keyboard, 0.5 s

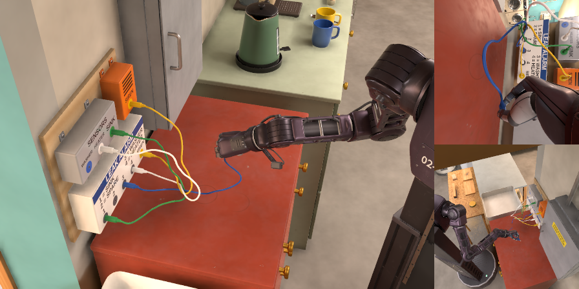R 20 899 994, -27 71 65, -94 -4 -35, 1, tips 13 29 104, 14 49 106, 6 37 55, -8 34 50, -18 33 45. Base. Camera 991, 0 66 75, 100 0 0

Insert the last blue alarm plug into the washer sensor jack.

> d23 r31 s80 k2 q20 j2 x1 thumb 0 3 -1 index 0 -3 -2 middle 0 1 -1 ring -1 2 -2 little 0 1 -1
